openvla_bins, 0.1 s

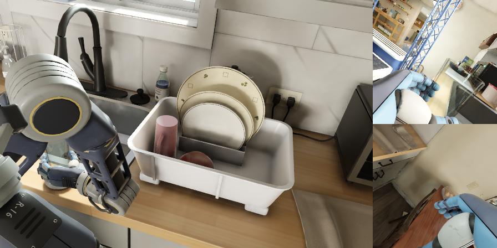R -112 154 276, -10 83 54, 96 23 -18, 81, tips 13 -10 103, 18 89 104, 3 90 105, -11 90 102. L -334 88 763, -47 -43 77, 88 -17 44, 50, tips 14 -8 105, 18 -71 106, 3 -70 106, -10 -70 103. Camera 598, 10 -83 -54

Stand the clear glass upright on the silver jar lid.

128 128 128 128 128 128 255 128 128 128 128 128 128 128 128 128 128 128 128 128 128 128 128 128 128 190 128 132 128 128 124 128 128 124 128 128 124 128
